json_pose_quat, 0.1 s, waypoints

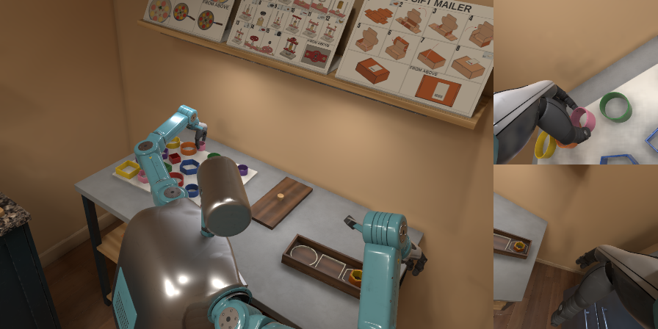R 436 -362 390, 0 0 -100, 100 0 0, 96, tips 15 -12 123, 21 106 124, 4 106 125. L 420 777 98, 0 0 -100, -73 -68 0, 24, tips 15 -19 124, 15 -72 125, 6 -44 65. Base. Camera -190 -759 1110, 40 72 -56, 89 -45 6
{"right": {"position": [0.436, -0.362, 0.390], "rotation": [0.001, -0.707, -0.707, 0.001], "gripper": 0.096, "thumb": [0.015, -0.012, 0.123], "index": [0.021, 0.106, 0.124], "middle": [0.004, 0.106, 0.125]}, "left": {"position": [0.420, 0.777, 0.098], "rotation": [0.000, -0.918, 0.397, 0.001], "gripper": 0.024, "thumb": [0.015, -0.019, 0.124], "index": [0.015, -0.072, 0.125], "middle": [0.006, -0.044, 0.065]}, "base": [0.000, 0.000, 0.000]}

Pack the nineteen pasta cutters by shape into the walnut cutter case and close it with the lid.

{"right": {"position": [0.436, -0.363, 0.390], "rotation": [0.000, -0.707, -0.707, 0.000]}, "left": {"position": [0.427, 0.729, 0.114], "rotation": [0.000, -0.900, 0.437, 0.001], "gripper": 0.010, "thumb": [0.016, -0.029, 0.122], "index": [0.017, -0.062, 0.123], "middle": [0.006, -0.044, 0.063]}, "base": [0.000, 0.000, -0.001]}
